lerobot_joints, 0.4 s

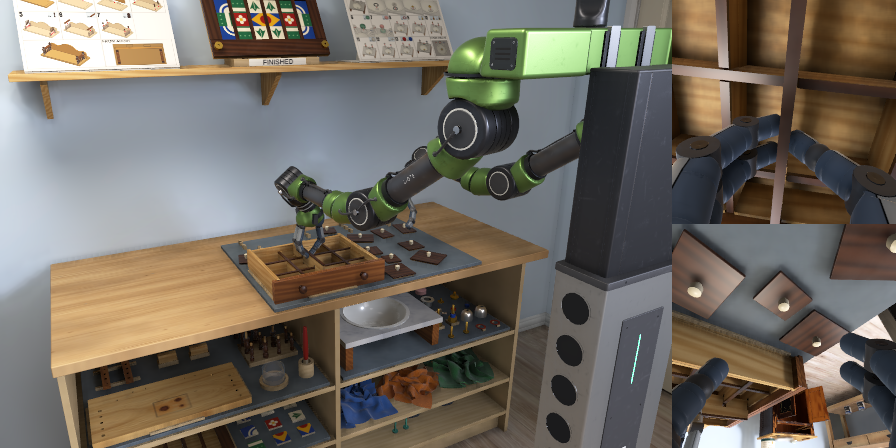R joints -8 47 50 43 -75 156, 707 -1 138, -32 38 -87, -77 -64 0, 83, tips 0 -51 146, 12 49 147, -12 50 146. L joints 13 46 51 34 -103 82, 704 319 93, -1 10 -99, -1 -99 -10, 1, tips 0 10 145, 12 -9 147, -12 -9 147. Torso joints 676. Base. Camera -739 961 723, 84 -43 -32, -46 -89 -1
{"right_j1.pos": -7.9, "right_j2.pos": 47.3, "right_j3.pos": 49.6, "right_j4.pos": 43.3, "right_j5.pos": -74.7, "right_j6.pos": 156.0, "right_grip.pos": 66, "right_thumb_x.pos": 0.0, "right_thumb_y.pos": -51.0, "right_thumb_z.pos": 145.6, "right_index_x.pos": 11.5, "right_index_y.pos": 49.3, "right_index_z.pos": 147.0, "right_middle_x.pos": -11.5, "right_middle_y.pos": 49.7, "right_middle_z.pos": 146.4, "left_j1.pos": 13.1, "left_j2.pos": 45.9, "left_j3.pos": 50.6, "left_j4.pos": 34.1, "left_j5.pos": -103.5, "left_j6.pos": 82.3, "left_grip.pos": 1, "left_thumb_x.pos": 0.0, "left_thumb_y.pos": 9.7, "left_thumb_z.pos": 144.5, "left_index_x.pos": 11.5, "left_index_y.pos": -8.5, "left_index_z.pos": 146.5, "left_middle_x.pos": -11.5, "left_middle_y.pos": -8.6, "left_middle_z.pos": 146.5, "t1.pos": 675.7, "forward.pos": 0.0, "left.pos": 0.0, "turn_left.pos": 0.0}

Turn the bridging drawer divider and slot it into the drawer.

{"right_j1.pos": -7.9, "right_j2.pos": 47.3, "right_j3.pos": 49.5, "right_j4.pos": 43.3, "right_j5.pos": -74.7, "right_j6.pos": 156.0, "right_grip.pos": 67, "right_thumb_x.pos": 0.0, "right_thumb_y.pos": -51.3, "right_thumb_z.pos": 145.6, "right_index_x.pos": 11.5, "right_index_y.pos": 49.7, "right_index_z.pos": 147.0, "right_middle_x.pos": -11.5, "right_middle_y.pos": 50.4, "right_middle_z.pos": 147.1, "left_j1.pos": 13.1, "left_j2.pos": 45.3, "left_j3.pos": 49.5, "left_j4.pos": 33.9, "left_j5.pos": -101.8, "left_j6.pos": 81.2, "left_grip.pos": 0, "left_thumb_x.pos": 0.0, "left_thumb_y.pos": -17.7, "left_thumb_z.pos": 129.1, "left_index_x.pos": 11.5, "left_index_y.pos": 20.2, "left_index_z.pos": 128.7, "left_middle_x.pos": -11.5, "left_middle_y.pos": 20.1, "left_middle_z.pos": 129.6, "t1.pos": 675.7, "forward.pos": 0.0, "left.pos": 0.0, "turn_left.pos": 0.0}
